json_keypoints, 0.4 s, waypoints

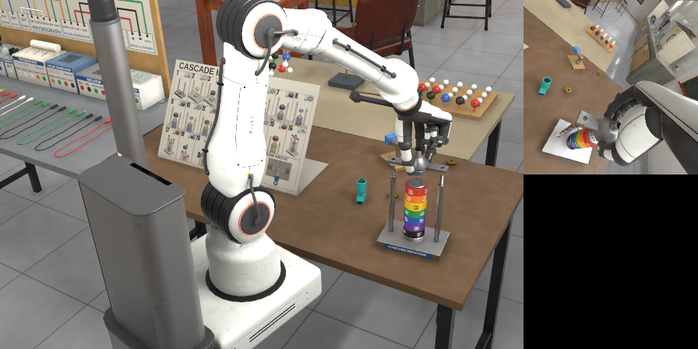R 599 -65 254, -2 -11 -99, 99 12 -4, 48, tips 21 31 176, 34 100 178, 9 100 178, -15 61 79, -31 59 72. Base. Camera -611 -814 1083, 58 63 -52, 71 -70 -7
{"arm": {"points": [601.4, -52.1, 373.0, 565.0, -69.6, 255.0, 632.4, -61.2, 252.5], "thumb": [21.5, 30.9, 176.2], "index": [34.0, 100.1, 178.0], "middle": [9.2, 100.2, 177.7], "ring": [-14.5, 61.0, 79.2], "little": [-31.2, 59.2, 71.9]}, "base": [0.0, 0.0, 0.000]}

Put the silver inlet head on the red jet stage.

{"arm": {"points": [602.2, -52.8, 369.5, 572.0, -69.0, 251.4, 624.6, -62.5, 249.0], "thumb": [23.2, 49.9, 172.4], "index": [32.6, 90.0, 176.0], "middle": [9.0, 92.2, 175.5], "ring": [-14.9, 61.5, 78.8], "little": [-30.5, 59.1, 71.8]}, "base": [0.1, 0.0, 0.000]}
